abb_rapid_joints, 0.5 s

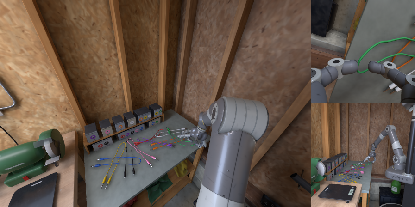R joints 28 23 1 109 -4 48 -93, 551 -214 58, 15 5 -99, 67 73 14, 17, tips 0 -21 158, 30 125 157, 0 19 160, -30 116 165. Torso joints 642. Base. Camera 30 147 737, 86 -9 -49, -11 -99 0
MoveAbsJ [28.0,23.1,1.4,109.4,-4.0,48.4,-92.6], vmax, fine, tool0;
g_MoveTo 16.6;
Set_thumb [0.0,-21.1,157.8];
Set_index [30.3,124.8,156.6];
Set_middle [0.0,18.7,159.9];
Set_ring [-30.3,115.7,164.6];
Set_torso [641.9];
Set_base [0.0,0.0,0.0];

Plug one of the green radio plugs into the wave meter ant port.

MoveAbsJ [33.7,22.1,3.8,110.8,1.0,48.1,-100.6], vmax, fine, tool0;
Set_index [30.3,124.7,156.7];
Set_middle [0.0,18.6,159.9];
Set_ring [-30.3,121.8,159.1];
